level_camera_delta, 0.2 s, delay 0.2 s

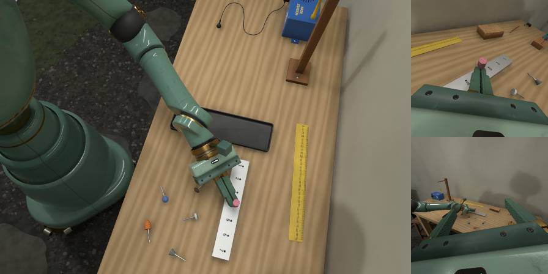R -390 402 43, 99 7 15, 16 -26 -95, 110. L 73 739 164, 45 45 -77, -86 0 -51, 2. Camera 1573, 1 91 41, 100 -1 0

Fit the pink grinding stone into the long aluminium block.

R500500500 L499505500500500500498
